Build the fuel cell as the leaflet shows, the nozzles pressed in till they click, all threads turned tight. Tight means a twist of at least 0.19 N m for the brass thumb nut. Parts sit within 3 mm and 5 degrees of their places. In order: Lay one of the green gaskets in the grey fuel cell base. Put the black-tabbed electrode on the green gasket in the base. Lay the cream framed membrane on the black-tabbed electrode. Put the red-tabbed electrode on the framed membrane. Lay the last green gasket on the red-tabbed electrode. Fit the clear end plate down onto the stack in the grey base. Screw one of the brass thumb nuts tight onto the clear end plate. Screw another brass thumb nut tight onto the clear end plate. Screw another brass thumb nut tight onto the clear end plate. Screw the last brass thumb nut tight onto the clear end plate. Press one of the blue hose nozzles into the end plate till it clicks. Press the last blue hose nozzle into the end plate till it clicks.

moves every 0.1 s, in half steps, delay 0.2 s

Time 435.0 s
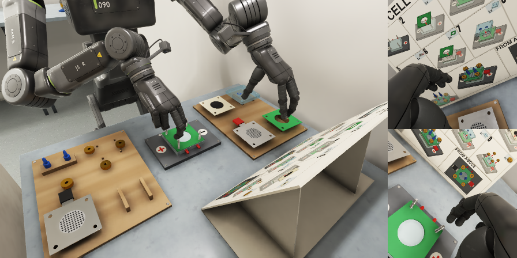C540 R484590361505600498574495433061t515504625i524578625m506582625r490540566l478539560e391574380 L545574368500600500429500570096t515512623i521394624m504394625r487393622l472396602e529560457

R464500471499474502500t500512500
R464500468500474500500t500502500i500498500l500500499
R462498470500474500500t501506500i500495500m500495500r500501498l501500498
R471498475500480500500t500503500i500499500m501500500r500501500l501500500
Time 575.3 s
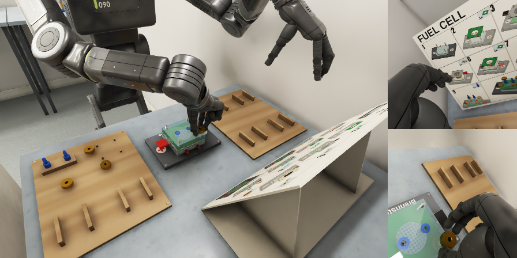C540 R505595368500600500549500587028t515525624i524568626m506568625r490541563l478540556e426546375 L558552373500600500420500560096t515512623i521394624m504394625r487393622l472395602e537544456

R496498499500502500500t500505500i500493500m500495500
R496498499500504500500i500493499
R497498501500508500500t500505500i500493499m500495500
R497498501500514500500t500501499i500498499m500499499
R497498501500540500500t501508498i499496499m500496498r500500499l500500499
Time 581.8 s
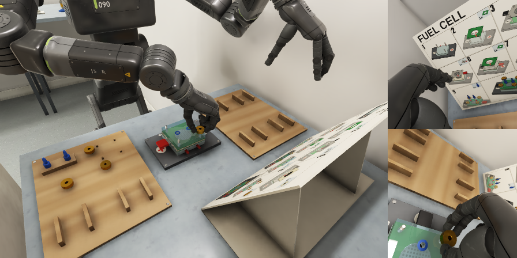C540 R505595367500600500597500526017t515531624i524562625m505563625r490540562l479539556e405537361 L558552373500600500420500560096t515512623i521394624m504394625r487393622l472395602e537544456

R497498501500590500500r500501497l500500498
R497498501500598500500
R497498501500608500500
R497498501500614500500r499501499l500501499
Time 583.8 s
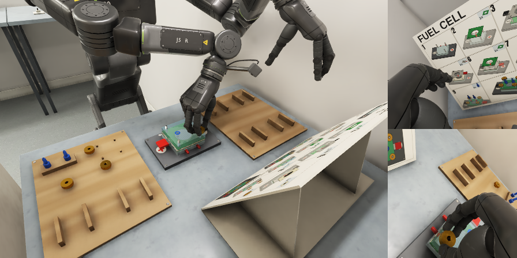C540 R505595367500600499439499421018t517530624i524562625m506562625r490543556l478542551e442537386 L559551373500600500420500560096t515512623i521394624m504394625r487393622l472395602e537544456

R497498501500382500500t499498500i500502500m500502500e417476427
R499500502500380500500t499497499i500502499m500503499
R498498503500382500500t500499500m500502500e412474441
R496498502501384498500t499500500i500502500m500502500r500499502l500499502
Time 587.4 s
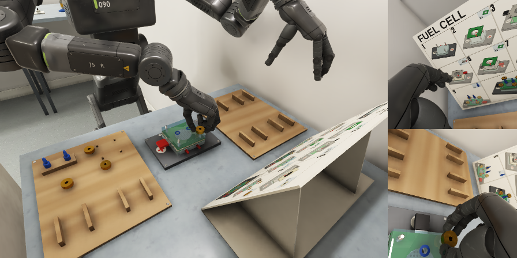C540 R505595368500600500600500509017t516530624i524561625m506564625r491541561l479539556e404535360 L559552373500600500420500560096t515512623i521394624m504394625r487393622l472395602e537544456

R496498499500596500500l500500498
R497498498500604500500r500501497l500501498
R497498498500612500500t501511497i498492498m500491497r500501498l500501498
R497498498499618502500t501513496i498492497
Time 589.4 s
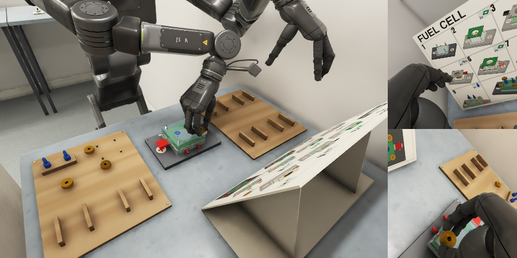C540 R505595367501600499439500421020t518528624i524563626m507564625r490543556l478542551e442536386 L559552373500600500420500560096t515512623i521394624m504394625r487393622l472395602e537544456

R496498502501380498500t499497500i500503500m500504500
R496498502500380500500m500502500e413474429
R499498502500382500500t500499500
R499498502500382500500i500502500r500499502l500499501e413472446
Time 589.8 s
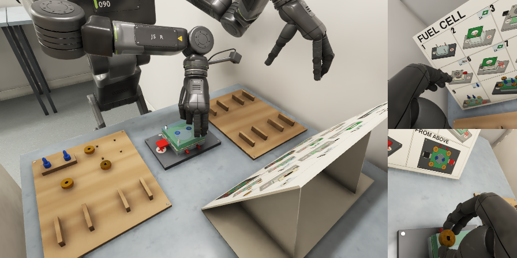C540 R505595367500600500508500400025t517526624i524566626m507567625r490543556l478542551e429534373 L558552373500600500420500560096t515512623i521394624m504394625r487393622l472395602e537544456

R496498502501384498500t499500500r500498506l501497503
R496496502501392498500m500501500r500499504l501498505
R497496501501404498500r500499503e457466478
R500496500501414498500r500500502
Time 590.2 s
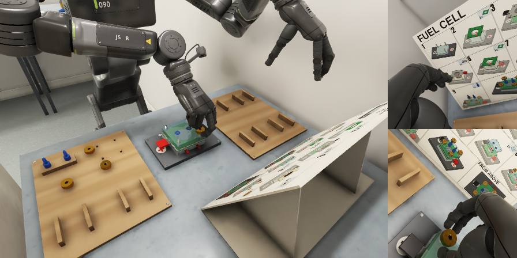C540 R504595368499600500578500437027t516526624i524568626m507568625r490541559l478540553e413529362 L559552373500600500420500560096t515512623i521394624m504394625r487393622l472395602e537544456

R498496499501424498500l500500502
R500496500501430498500i499500499r500500502
R499496497501434498500r500500502l500500502
R498496499501434498500r500500502
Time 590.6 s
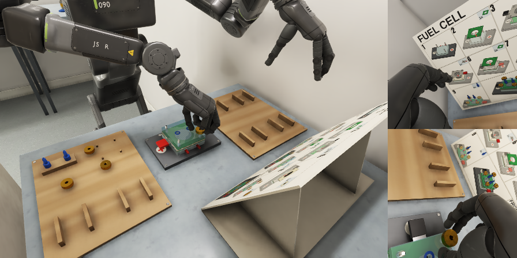C540 R504595368499600500600501490028t516526624i524568626m507569625r490541562l478539556e406523359 L558552373500600500420500560096t515512623i521394624m504394625r487393622l472395602e537544456

R499498502498428499500r500500502l501500502e510562514
R499498502498422499500r500500502e524578526
R499498502500418500500t499500500e545574537
R497500501500412500500
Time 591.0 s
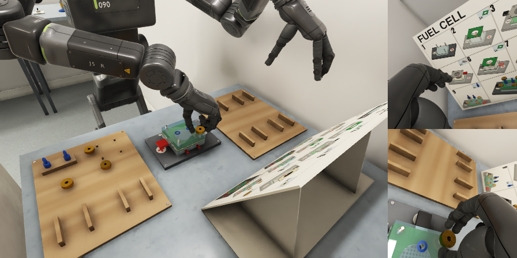C540 R505595367500600500593500537028t516526624i523568625m507569625r490541565l478539559e407529360 L558551373500600500420500560096t515512623i521394624m504394625r487393622l472395602e537544456

R498500503498406499500
R498498503499428497500
R498496503500466500500
hold
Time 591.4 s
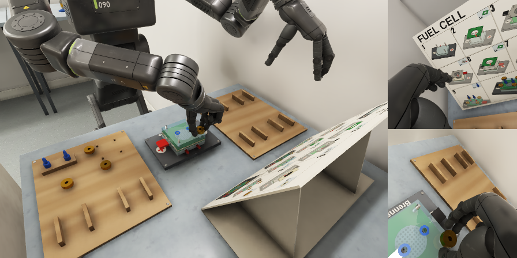C540 R505595367500600500556500583028t515525624i523568625m507569625r490541565l479539559e419539368 L558552373500600500420500560096t515512623i521394624m504394625r487393622l472395602e537544456

hold
R496498499498500499500
hold
hold
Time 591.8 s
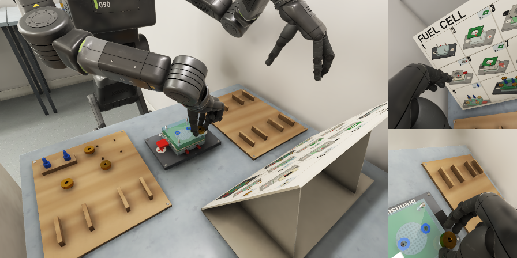C540 R505595368500600500549500587028t515525624i523568625m507569625r490541565l479539559e425538371 L558552373500600500420500560096t515512623i521394624m504394625r487393622l472395602e537544456

R497498501500502500500t500505500i500497500m500496500
R497498501500504500500m500495500
R496498502500510500500t500505500i500496500m500495500
R496496502500522500500t500499500i500496500m500495500
R497498501500552500500m499500500
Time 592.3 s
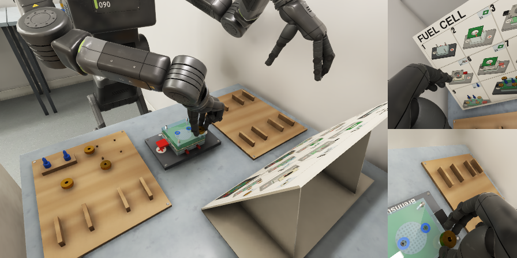C540 R505595367500600500550500587023t515528625i523566625m507565625r490541565l479539559e424538370 L559552373500600500420500560096t515512623i521394624m504394625r487393622l472395602e537544456

R497498501500582500500i500496500
R496498499500592500500t501504499i500501500m500498499
R496496499501588498500t501511498i500497499m500494498r500500499l500500499e438486470
R497496501501582498500t502516496i499494498m500491497r500500497l500500497
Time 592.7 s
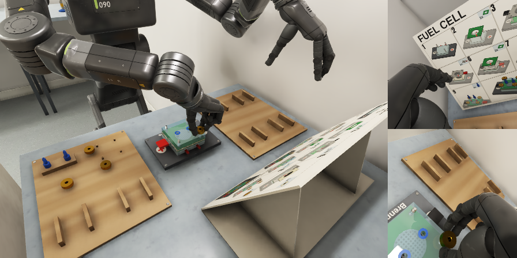C540 R505595367499600500575501566022t514527625i524563625m506564626r490541565l479539559e414540365 L559552373499600500420500560096t515512623i521394624m504394625r487393622l472395602e537544456

R497496501501580498500t502517495i499492498m499489496l501500497e470488487
R499498502500582500500r500500497
R499498502500580500500i498492497m500489496r500500497l501501498
R497498501500586500500m500489496l500500498
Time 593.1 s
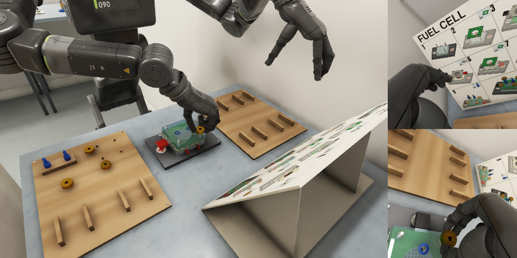C540 R505595367500600500599500513017t515531624i524563625m506564626r490541563l479539557e404537361 L558552373500600500420500560096t515512623i521394624m504394625r487393622l472395602e537544456

R497498501501592498500r500500497l500500498
R497498501500602500500l500500498
R497498501500610500500r500501497l500501498e565522532
R497498501502618501500
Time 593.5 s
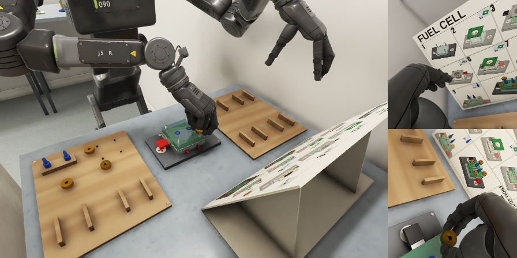C540 R505595368500600500590500456017t515531624i523562625m506564626r490541560l479539554e405539362 L559552373500600500420500560096t515512623i521394624m504394625r487393622l472395602e537544456

R496498499502618501500
R496498499501618503500i499492498r500501498l500501499
R494498501501618503500e598494566
R494500501501616503500e596462562
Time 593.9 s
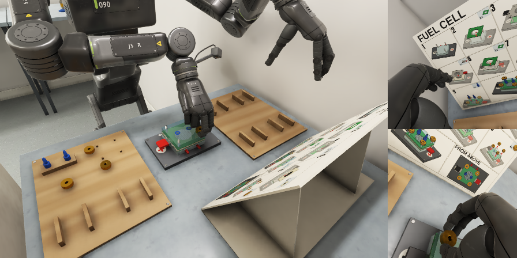C540 R505595368501600501533501406017t516531624i523563625m506563626r490541557l478540552e419544370 L559552373500600500420500560096t515512623i521394624m504394625r487393622l472395602e537544456

R494500501499612502500e593446563
R494498501499596502500e577456564
R493498503500558500500
hold
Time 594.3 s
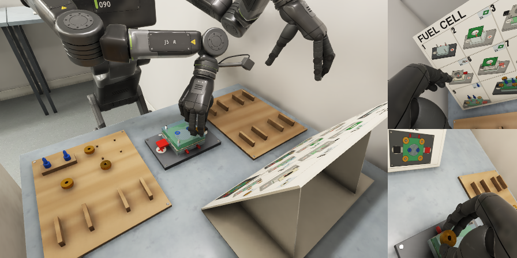C540 R505595367501600500455500411017t516531624i524562625m506563625r490542556l478541551e438539382 L559552373500600500420500560096t515512623i521394624m504394625r487393622l472395602e537544456

R494498501t499516495r500501500l500501499
hold
Rt498515495i499493498m500492497
R496498502502492501500t499507498i499497499m500497499
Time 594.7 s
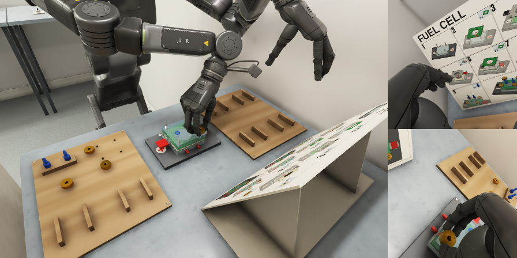C540 R505595367501600500434500425017t517530624i524562625m506562625r490542556l478542551e443537387 L559552373500600500420500560096t515512623i521394624m504394625r487393622l472395602e537544456

R496498502502482501500t501500500i500501500m500501500r500499500l500499501
R496498502500450500500t500499500i500501500
R496498499499412497500t499498500i500501500m500501500e440490431
R496498499501388498500t499498500i500502500m500502500
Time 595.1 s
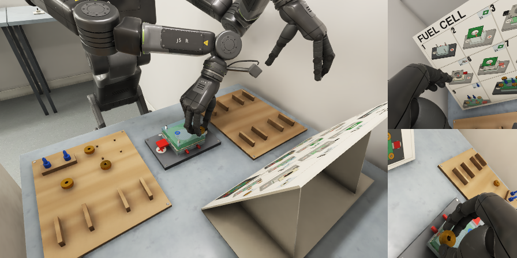C540 R505595367500600500437500422019t517529624i524563625m506563626r490543556l478542551e443537387 L559552373500600500420500560096t515512623i521394624m504394625r487393622l472395602e537544456

R497498501500382500500t499497500i500503500m500503500
R499498502500382500500e418474432
R499496502501380498500m500503500r500499502l501500501
R496496502501380498500t499500500r500499504l500500503
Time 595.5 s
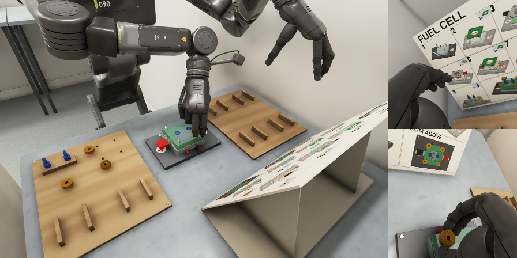C540 R505595367500600500499500400024t517527624i524566625m506566626r490542556l477541551e429534373 L558551373500600500420500560096t515512623i521394624m504394625r487393622l472395602e537544456

R496496502501382498500i499501500l501499503e418478457
R497496501499392497500t499500500r500499506l501497504
R498496499501406498500l501498504e458466479
R498498499501416498500r500500504
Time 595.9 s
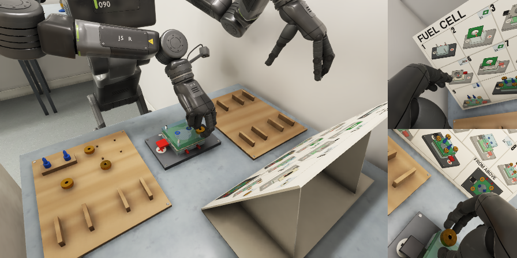C540 R504595368499600500573501432028t516526624i524568625m506568626r490541560l478541554e412530362 L558552373500600500420500560096t515512623i521394624m504394625r487393622l472395602e537544456

R501494498501426498500m500499499r500500502
R500496500501432498500r500500502l500500502
R498496499499434497500
R498498499499432497500
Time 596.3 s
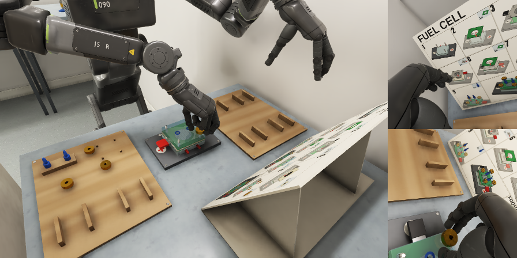C540 R504595368499600500599501486028t516526624i523568625m506568626r490540565l479539558e406524359 L558552373500600500420500560096t515512623i521394624m504394625r487393622l472395602e537544456

R498498499498430499500
R499498502500426500500e530560523
R499496502500420500500e544566535
R498500503500412500500
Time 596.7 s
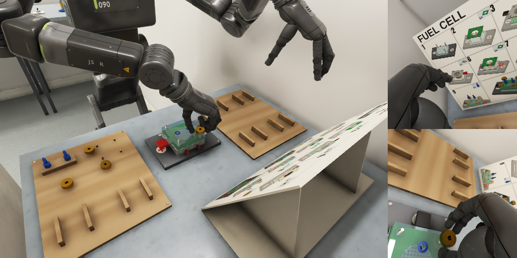C540 R505595367500600500595500531028t516525624i523568625m506568625r490540566l478539559e407529360 L558552373500600500420500560096t515512623i521394624m504394625r487393622l472395602e537544456

R498500503500406500500
R498498503501430498500
R498496503499466497500
hold
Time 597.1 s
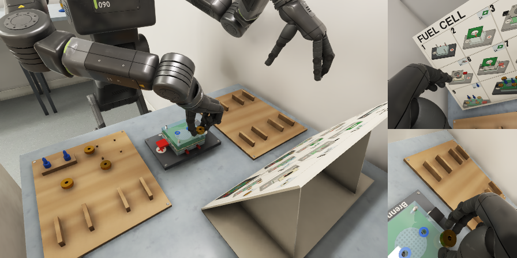C540 R505595367500600500561500579028t516525624i523568625m506568625r490540566l478539559e420538368 L558552373500600500420500560096t515512623i521394624m504394625r487393622l472395602e537544456

hold
hold
hold
R499498502499502502500t499502500i500498500m500499501
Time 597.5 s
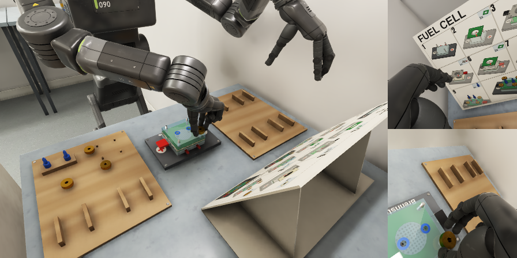C540 R505595368501600500549499587028t516525625i523568625m506568625r490540566l478539559e424537370 L558552373500600500420500560096t515512623i521394624m504394625r487393622l472395602e537544456

R497498501500504500500t499505500i500495500m500496501
R497498501500510500500t500505500i500495500m500495500
R496498499500522500500t500501500i500495500m500494500
R496498502500552500500t500499500i500495500m500499500
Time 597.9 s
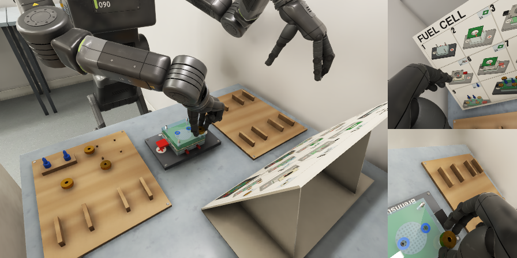C540 R505595367500600500550500587024t515527625i523566626m506566626r490540566l478539559e424537370 L559552373500600500420500560096t515512623i521394624m504394625r487393622l472395602e537544456

R496498502500582500500t500502499i500499499m500498499e417502459
R496496499500590500500t501510498i500498499m500496498r500500499l501500499
R496496499501584498500t502517496i499495498m500493497r500500497l501500497
R497496501501580498500t502518495i499492498m499490496
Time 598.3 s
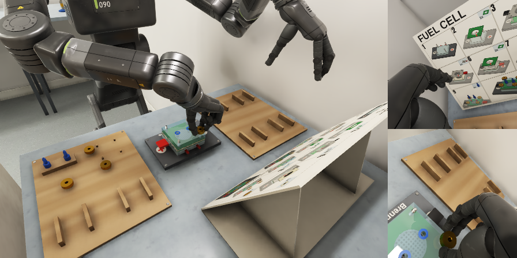C540 R505595368500600500575501566020t515527625i524561626m506564626r490540566l478539559e414538365 L559552373500600500420500560096t515512623i521394624m504394625r487393622l472395602e537544456

R497496501501576498500t502516495i498491497r500500497l501500497
R499498502500576500500m499489495r500500497l501501497
R499496502500576500500
R497496501502582501500m500490496r500500497l500500498
